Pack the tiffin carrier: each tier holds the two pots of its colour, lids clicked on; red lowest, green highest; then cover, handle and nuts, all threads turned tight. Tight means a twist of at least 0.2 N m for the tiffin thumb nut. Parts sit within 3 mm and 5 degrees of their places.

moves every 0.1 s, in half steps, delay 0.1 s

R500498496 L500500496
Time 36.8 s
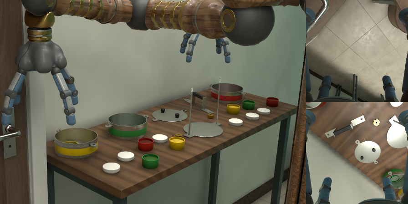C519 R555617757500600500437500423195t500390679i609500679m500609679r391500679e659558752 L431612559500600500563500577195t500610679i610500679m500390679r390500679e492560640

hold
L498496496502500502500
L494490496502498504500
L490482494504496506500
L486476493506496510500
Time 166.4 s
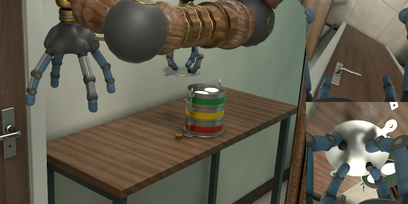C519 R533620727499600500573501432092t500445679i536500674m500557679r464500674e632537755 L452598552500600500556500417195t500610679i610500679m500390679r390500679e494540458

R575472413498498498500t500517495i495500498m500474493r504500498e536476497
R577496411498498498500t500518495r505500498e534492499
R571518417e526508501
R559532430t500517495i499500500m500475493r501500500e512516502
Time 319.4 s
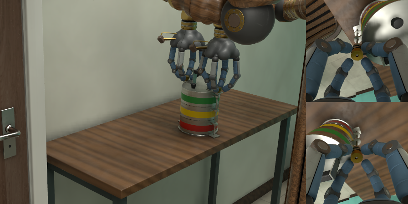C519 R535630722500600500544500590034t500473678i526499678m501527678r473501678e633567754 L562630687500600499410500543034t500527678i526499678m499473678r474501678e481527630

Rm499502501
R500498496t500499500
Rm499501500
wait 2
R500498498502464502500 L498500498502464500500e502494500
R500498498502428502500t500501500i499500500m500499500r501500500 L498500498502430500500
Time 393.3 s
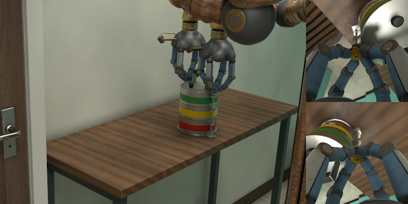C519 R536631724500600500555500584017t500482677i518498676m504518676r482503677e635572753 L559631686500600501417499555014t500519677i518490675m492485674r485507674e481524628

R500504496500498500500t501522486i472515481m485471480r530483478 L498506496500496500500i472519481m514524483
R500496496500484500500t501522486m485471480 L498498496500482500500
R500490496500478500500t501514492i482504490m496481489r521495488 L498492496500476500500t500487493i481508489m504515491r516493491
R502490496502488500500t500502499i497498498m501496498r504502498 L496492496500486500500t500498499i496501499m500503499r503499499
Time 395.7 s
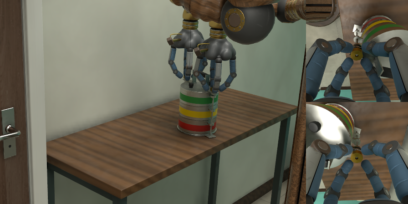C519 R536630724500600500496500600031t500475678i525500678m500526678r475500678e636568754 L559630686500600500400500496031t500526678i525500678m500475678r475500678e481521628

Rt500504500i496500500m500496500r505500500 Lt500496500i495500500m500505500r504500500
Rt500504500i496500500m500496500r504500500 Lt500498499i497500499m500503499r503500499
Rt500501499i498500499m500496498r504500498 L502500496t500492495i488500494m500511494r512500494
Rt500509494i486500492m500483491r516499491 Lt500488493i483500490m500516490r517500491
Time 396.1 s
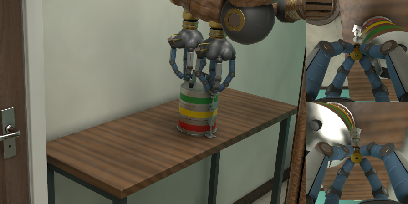C519 R536630724500600500495500600023t500478679i521500679m500521679r478501680e636568754 L558630686500600500400500495023t500521679i522500679m500479679r479500678e481521628

Rt500515491i478500486m500476485r524499485 Lt500486492i481500488m500518489r518500489
R500502496500502500500i478500486m499476485r524499485 L502500498500502500500t500485491i478500487m500520488r520500488
R500508496500508500500t500518490i474500483m499472482r528499482 L502508496500508500500t500481489i473501483m501525484r525500484
R500512496500518500500t500520488i471500481m498469479r531499479 L502512496500518500500t500479487i470501480m501528481r528500481
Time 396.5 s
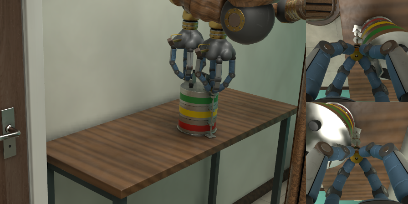C519 R536631724500600500496500600019t500480677i519500677m501519678r480501678e636568754 L558631686500600500400500496019t500519678i520500678m499481677r482500677e481522628

R500512496500530500500t500521487i470501480m498468478r533498478e496510498 L500512498500530500500t500478486i469501479m502529480r530499479e498512502
R500512496500538500500 L500512498500538500500i470502480m503529481r530498480e500510502
R500510496500542500500m495468479r532495479 L500510498500544500500i470504480e498514502
R500510496500544500500 L502510498500546500500i470507480m506529481r529495480e494518500
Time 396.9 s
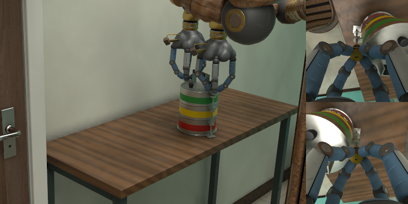C519 R536631724499600500520500598017t500481677i518498676m505518677r480504677e636569753 L558631686500600500402500519018t500519677i520496677m496482676r483504676e481522628

R500510496500544500500i470505480m491468479r532492478 L500510496500544500500e496514500
R500508496500540500500i471507481m490469479r532491479 L500508496500540500500i469511479m509527482r528490481e496512500
R500508496500534498500 L500508496500536498500i469513479m511527482r528488481e496514500
R500508496500528498500i472511481m488469479r531489479 L500508496500528498500i469515479m513526483r528487481
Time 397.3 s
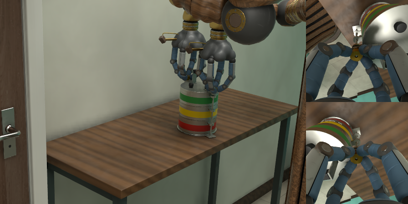C519 R536631724499600500549500587017t500481677i517495676m506517676r481505677e636571753 L559631686500600500413500549016t500519677i520493677m493483675r484507675e480524628

L500508496500516500500i469517479m515526483r528486481
Ri473514481m486469479r531485479
Lt499479487i469518478m517526482r527484481
Rt501520487i473515482m485469479r531484478 Lt499479487i468519478r527483481
R500508496 Lt499479487i468520478m518526482r527482481
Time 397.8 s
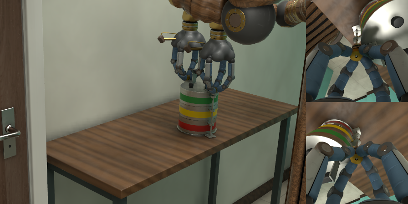C519 R536631724500600500556500583016t500481677i517495676m506517676r482506677e635572753 L559631686500600500417500556016t500518677i520494677m492483675r484506675e480524628

Rt501520487i473516482m484469479r531483478
Lt499479487i468513478m520526482r527491481
Rt501520487i473516481m484469478r531482478 Lt499479487i468508478r527492482
Lt498479487m521526482
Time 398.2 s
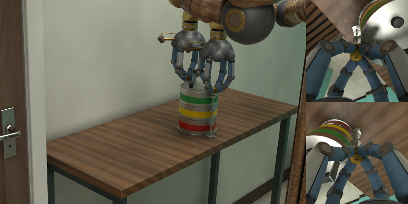C519 R536631724500600500555500583017t500481677i517497676m505517677r481504677e635572753 L559631686500600500417500556016t500518677i521504677m493483676r484498676e480524628

R500506496t501520487i473515481m484469478 L500508496500502498500t498479487i467507477m522526482r526493482
R500500496500490500500t501520487i473515481m484469478r531483478 L500500496500490498500t498479487
R500492496500476500500t501517490i477510485m488473482r527488482 L500492496500478500500t499483490i473503483m517523486r521497487
R500490494500482500500t500507497i491503496m496490495r511496495 L500492496500484500500t499493497i489502495m504509496r508498496
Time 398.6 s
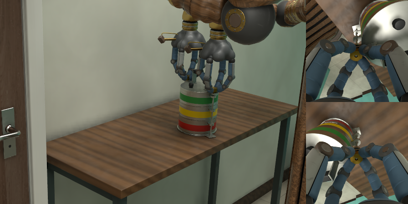C519 R536631724500600500549500587017t500481677i518501676m501518677r480499677e635572753 L559631686500600500413500549016t500518677i521504678m495482676r484498676e480525628

Rt500499500i500496500m504500500r501504499 L500492496t500500499i499499500m498500500r499501501
R500492494i501496500m504501499r500504499 L500492496502502500500t500501499i500499499m498499499r498501500
Rt500498499i502497499r500503498 Lt500501499i501499499m499499499r498501500
Rt500498500i502498499m502500499r499501499 Lt500502500i501499499m500498499r498500499
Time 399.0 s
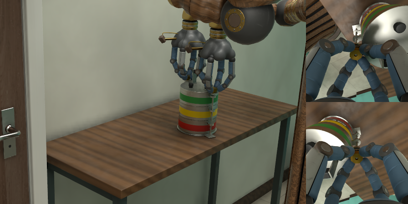C519 R536630724500600500544500590022t500479677i519499677m503521678r478502678e635571753 L558630686500600500411500545020t500520677i524504679m493481676r482498677e480524627

Rt500495500i506500499m500504499r496500499 Lt500505500i504499499m501495500r493500500
Rt500495501i507501501m498507500r494499501 L500500496t500507501i505497500m503492502r492501501
Rt500495501i507501502m497508500r494498501 Lm505493502r492501502
Rm497505501 Lt500504501m505495502r494501502
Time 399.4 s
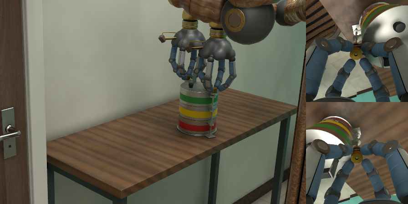C519 R536630724500600500545500589032t500474677i525499677m503526677r474502677e635571753 L558630686500600500411500545032t500526678i527502678m495475677r476499677e480524627

Rt500497501m498502501r498499501 Lt500502501i501499501
Ri502501501r499499501 Lm502498501r498501501
Rt500499501
Li500499500
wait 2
R500490496 L502490496e502492500
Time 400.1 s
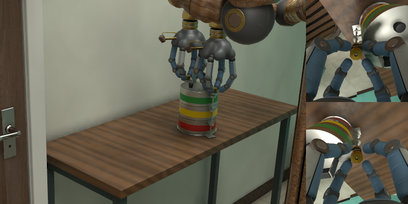C519 R536630724500600500545500589039t500471679i529500679m500529679r471500679e635571753 L558630686500600500411500545038t500529679i529500679m500471678r471500679e480524627

R500480496 L502478496t500502500i502500500m500497500r497500500
R502468498 L500464496t500508500i508500500m500491500r492500500
R502458498t500498500i502500500m500502500r498500500 L498456492500498500500t500513500i513500500m500486500r486500500
R502450494t500492500i508500500m500508500r492500500e496460508 L487452472500494500500t500513500i514500500m500487500r487500500e485470473
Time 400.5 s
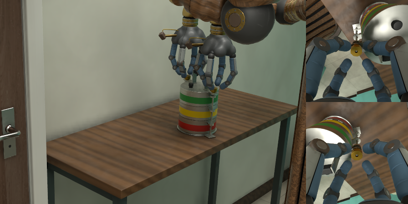C519 R536625724500600500545500589039t500471679i529500679m500529679r471500679e635568754 L558624686500600500411500545048t500534679i533500679m500467678r467500678e479519625

R504444490500498500500t500487500i513500500m500513500r487500500e500426510 L476452451500488500500e474460455
R509442478500484500500t500483500i517500500m500517500r483500500e502430508 L465452427498480500500i505500500e455476438
R517448467500466500500t500483500i518500500m500518500r482500500e504458504 L459452416498472500500e443498426
R519464465500454500500t500483500i518500500m500518500r482500500e504482502 L454454412500466500500e445492416
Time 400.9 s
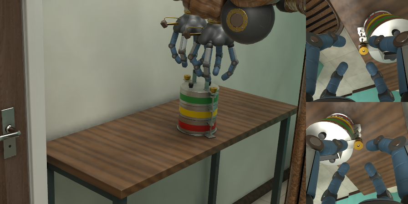C519 R538615722500600500540500592063t500458679i540500679m500541678r459500679e635556755 L554615676500600500407500536069t500545679i544500679m500456678r456500679e474513616

R517476469500446500500e502492500 L454458412498462500500e443508414
R519486467498442498500e502500500 L456462410498464500500e448510412
R519492467498442498500e500502500 L456466412498468500500
R519496465500444500500 L461470419498476500500e459514414
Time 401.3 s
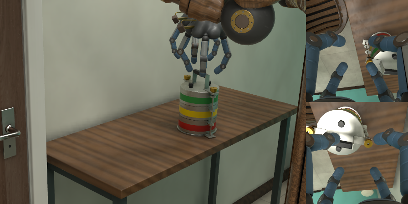C519 R542609715500600500501500600096t500442679i558500679m500558679r442500679e636553755 L543606657500600501400500510069t500545679i545500679m500456678r456500679e462513596

R521500465500446500500 L467478429498484500500e461536425
R519508467500452500500 L474492447496492500500
R515514469500460500500 L483500467
R511520478500478498500 L493504484498500500500
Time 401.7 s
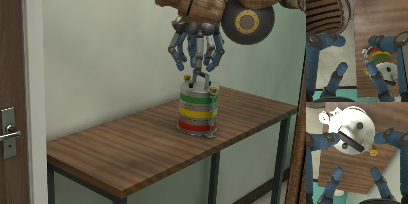C519 R546609708499600500460500592097t500441679i558500679m500558679r442500679e638554755 L536601642500600501400500497069t500545679i545500679m500456678r456500679e454515579

R508520488500494498500
R504514494500500500500
hold
R502498496 L502498496
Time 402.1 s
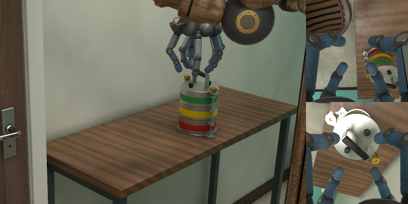C519 R547613705500600500451500587097t500441679i558500679m500558679r442500679e637557755 L535602640500600500400500497069t500545679i545500679m500456678r456500679e454516578

hold
hold
R500510496
R500522494
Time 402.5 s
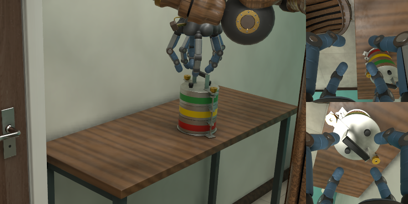C519 R547613705499600500451500587097t500441679i558500679m500558679r442500679e638557755 L535601640500600500400500497069t500545679i545500679m500456678r456500679e454515578

R502532496
R502536496500500498500t500503500i498500500m500498500r502500500e498518498
R500530496t500508500i492500500m500493500r508500500e494512498
R500520496t500512500i488500500m500489500r512500500
